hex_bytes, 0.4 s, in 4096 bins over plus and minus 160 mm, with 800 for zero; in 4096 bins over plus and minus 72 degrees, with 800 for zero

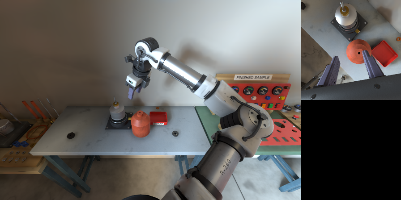R -74 327 458, -28 94 18, 54 0 84, 49. Base. Camera 1473, 0 63 78, 100 0 0

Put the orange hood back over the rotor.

5D58B9BE9800800800749800800800
